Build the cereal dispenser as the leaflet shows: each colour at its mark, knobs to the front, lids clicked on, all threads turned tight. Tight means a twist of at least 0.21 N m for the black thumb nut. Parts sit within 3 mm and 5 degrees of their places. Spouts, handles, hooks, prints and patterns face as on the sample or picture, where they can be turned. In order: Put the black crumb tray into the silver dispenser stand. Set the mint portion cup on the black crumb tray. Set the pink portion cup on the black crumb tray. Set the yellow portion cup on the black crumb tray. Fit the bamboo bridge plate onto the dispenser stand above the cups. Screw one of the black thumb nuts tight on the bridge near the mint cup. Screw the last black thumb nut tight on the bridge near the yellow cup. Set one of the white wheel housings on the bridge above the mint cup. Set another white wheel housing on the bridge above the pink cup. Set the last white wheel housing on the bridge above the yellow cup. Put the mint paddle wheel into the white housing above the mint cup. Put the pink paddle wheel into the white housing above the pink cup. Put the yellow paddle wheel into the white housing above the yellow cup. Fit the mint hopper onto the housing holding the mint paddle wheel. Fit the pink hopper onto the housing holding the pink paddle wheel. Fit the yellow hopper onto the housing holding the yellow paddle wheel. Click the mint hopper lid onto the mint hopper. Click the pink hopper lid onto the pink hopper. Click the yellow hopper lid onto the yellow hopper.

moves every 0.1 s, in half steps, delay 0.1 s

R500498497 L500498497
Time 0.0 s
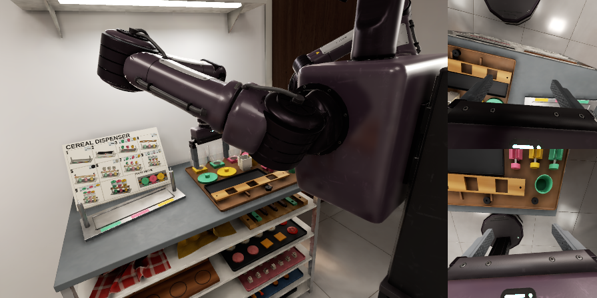C521 R573579477500600500581500558110e635475449 L483577424500600500419500442110e456493356

B503498498
B511494493
B522488485
B532482479
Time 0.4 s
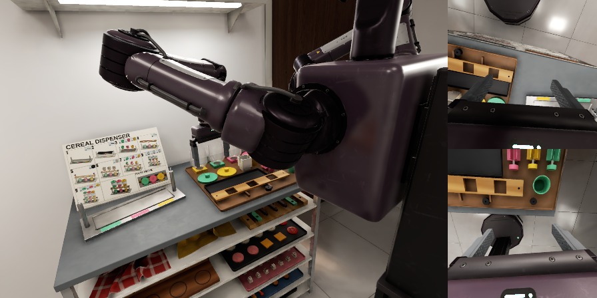C521 R574578479500600500582500557110e636475451 L483576427500600501418500443110e456493359

B539478475
B542476474
B540477474
B535479476
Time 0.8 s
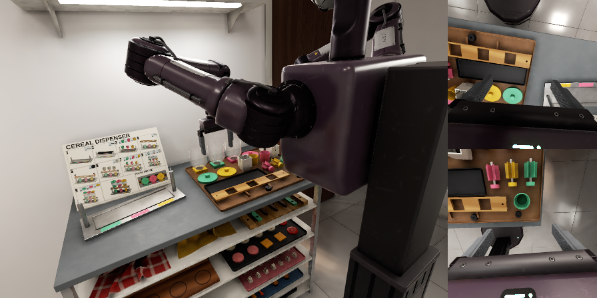C521 R582580501500600499586500550110e641475465 L488577456500600500414500450110e456493386

B528484481
B519489488
B508496495
hold
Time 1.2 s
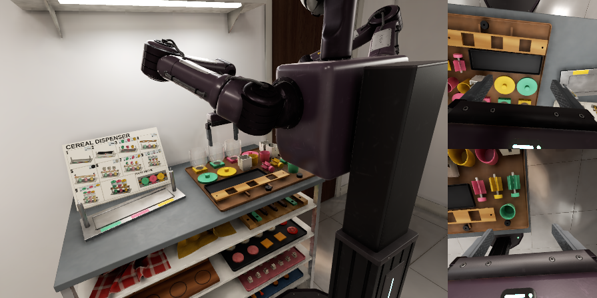C521 R589579513500600500589500546110e647475475 L493577473500600500411500454110e456493408

hold
hold
hold
hold
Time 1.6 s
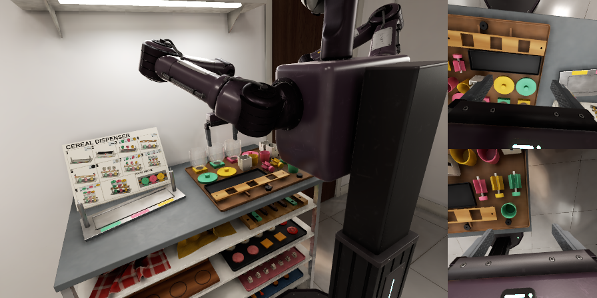C521 R588579511500600500589500546110e647475475 L492576471500600500411500454110e456493408

hold
hold
hold
R506490498 L499504496500504500500
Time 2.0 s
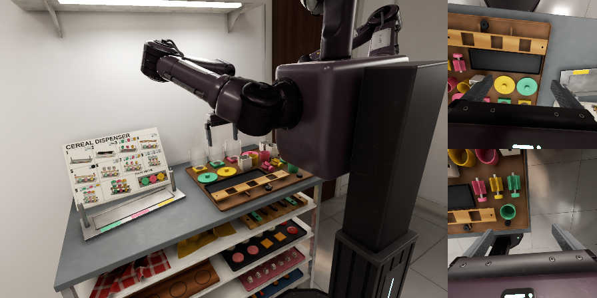C521 R589579512500600500589500546110e647475475 L492577472500600500411500454110e457493408

R518482504e514510499 L499512498500510500500e506494505
R534466513e531514492 L496520501500520500500e509488506
R550452518500498500500e535506480 L497524502500530500488e507494507
R562444517500496500500 L497528500500534500500e504502509
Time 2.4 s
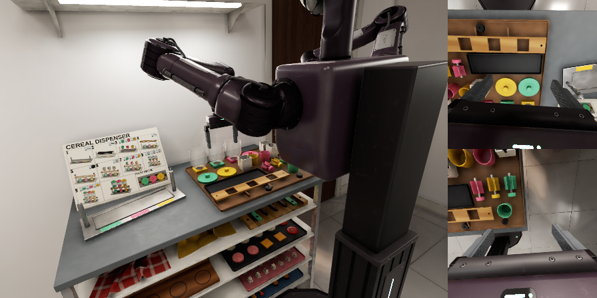C521 R594574514500600500589500546110e651477474 L491580472500600500407500464110e458491409

R566436516 L494528499502536499500
R569434514502498499500 L494526499502538499500
R571434513502496499500e510474456 L494526499500538500500
R571434510499496498500e499464451 L494526499501536502500
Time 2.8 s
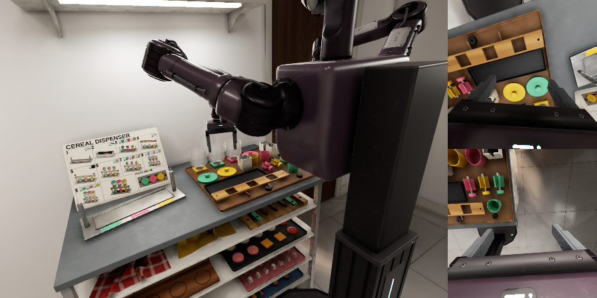C521 R609560518499600500587501549110e660476465 L491586473500600500400500492098e458493410

R574434506499496498500e497468455 L496524501501536502500
R574434503e498476460 L494522499500538500500
R572436500502498499500e493474463 L496522501502538499500
R566442496e479466461 L494522499500536500500
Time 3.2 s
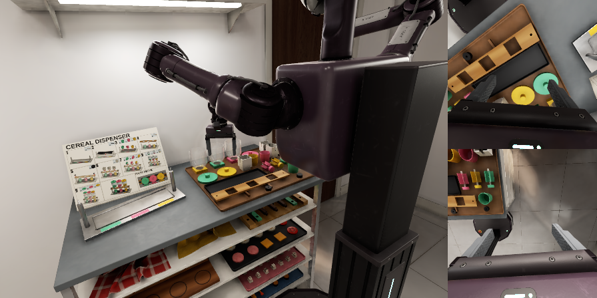C521 R625546520499600500586501551110e661470454 L490592473500600500402500521098e458494412

R558448495500498497500e473466466 L496522501500536500500
R541462495e478478479 L494522499500538500500
R524476495 L496522501502538499500
R511488495 L496524501500536500500
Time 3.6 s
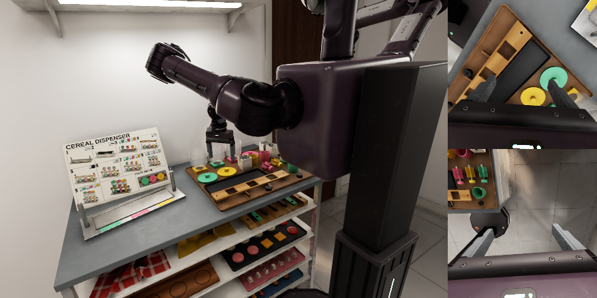C521 R636537520500600500585500552110e658464446 L489597474500600500412500548098e459494413

R502496496500500500500 L497524500500536500500e495522511
L496524498500538500500e493524507
L494526499502538499500e499518508
L493528500503538500500e496524508
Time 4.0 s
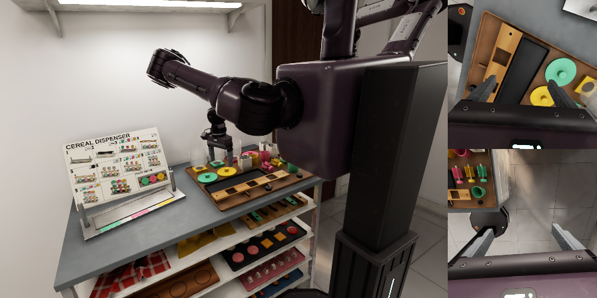C521 R637536520500600500585500552110e657463445 L488603474500600500429500571098e458498415

L493530500501536502500e494530509
L493536500500532500500
L494538502500528500500e499528513
L496536501500516500500e498532511
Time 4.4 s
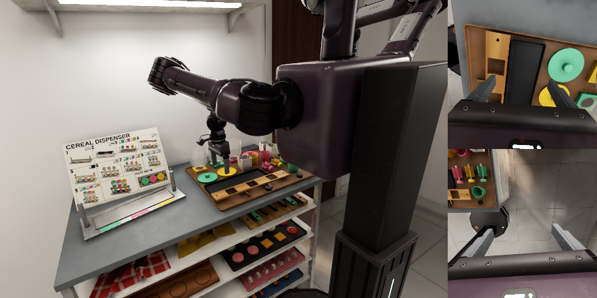C521 R637536520500600500585500552110e657463445 L487610475500600500450500587098e457503417

L494530499e499528508
L496516498e498518504
hold
L499498498
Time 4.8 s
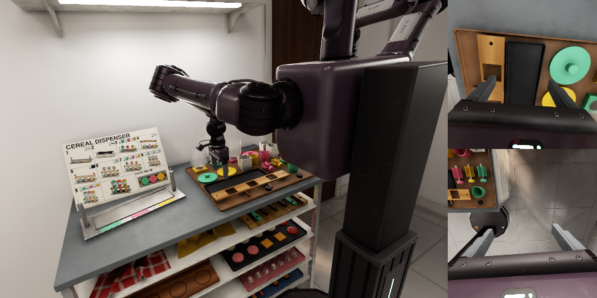C521 R637536520500600500585500552110e657463445 L486616476500600500454500589098e457508418

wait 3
R499498496
R500496493 L499498496
hold
hold
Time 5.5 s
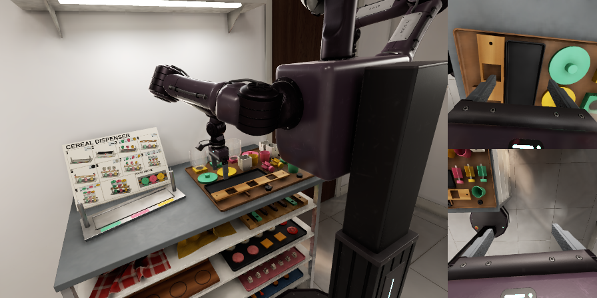C521 R637536519500600500585500552110e657463445 L486615476500600500454500589098e457509418

hold
hold
L512502499
R498498497 L526506501
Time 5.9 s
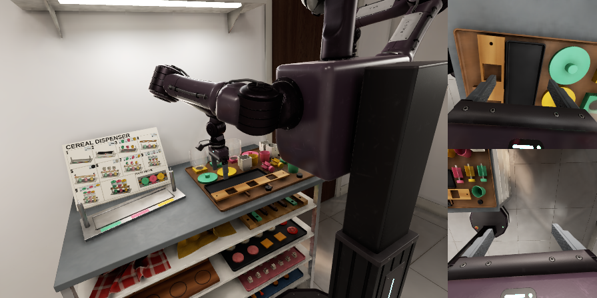C521 R637536519500600500585500552110e657463445 L486615475500600500454500589098e457508418

L549514506
L568520512
L583522516502502499500
L591524516e549522554
